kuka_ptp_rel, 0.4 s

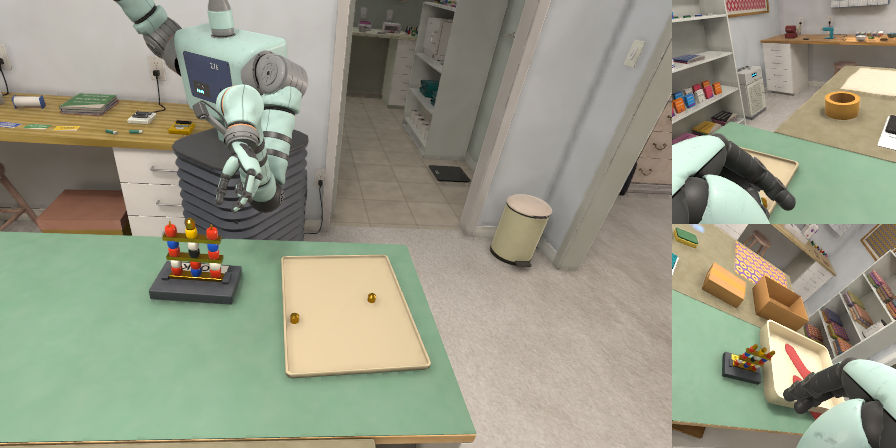R joints 151 47 -85 89 -108 112 -142, 406 3 474, 0 0 -100, 100 0 0, 81, tips 13 -10 103, 18 89 104, 3 90 105. L joints 34 16 31 130 36 -140 119, 465 458 179, 64 -2 -76, -3 -100 0, 16, tips 13 -20 105, 13 -59 105, 5 -37 62. Torso joints 238. Base. Camera 882 935 536, -73 -44 -53, -56 82 9

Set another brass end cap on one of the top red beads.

R: PTP_REL {A1 -0.07, A2 0.07, A3 -0.02, A4 -0.03, A5 0.00, A6 -0.05, A7 -0.07}
L: PTP_REL {A1 -10.87, A2 4.89, A3 12.13, A4 0.61, A5 8.13, A6 9.57, A7 -7.78}
L: GRIP(15.8)
